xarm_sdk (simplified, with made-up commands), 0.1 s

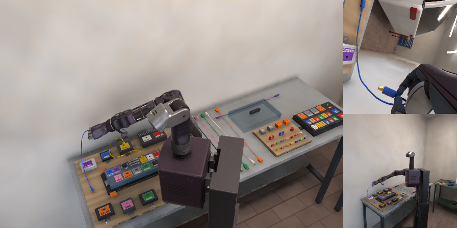R 602 -296 206, 85 -28 -46, 34 94 7, 0, tips 14 30 91, 16 43 92, 6 38 53, -8 36 47, -18 36 43. Base. Camera -143 692 1311, 23 -72 -65, -97 -25 -6
arm.set_servo_cartesian([602.3, -295.9, 206.3, 171.3, 62.5, 152.2])
arm.set_gripper_position(0)
arm.move_thumb(13.7, 29.7, 90.8)
arm.move_index(15.9, 43.4, 91.8)
arm.move_middle(5.8, 37.9, 52.6)
arm.move_ring(-8.4, 36.2, 46.9)
arm.move_little(-18.4, 35.5, 42.8)
base.move(0.0, 0.0, 0.0)

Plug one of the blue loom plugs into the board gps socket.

arm.set_servo_cartesian([583.0, -318.2, 161.2, 171.4, 65.5, 152.7])
arm.move_thumb(15.5, 37.1, 87.1)
arm.move_index(17.4, 36.9, 88.0)
arm.move_ring(-8.7, 36.0, 46.2)
arm.move_little(-18.1, 35.5, 42.7)
base.move(-0.1, 0.0, 0.0)
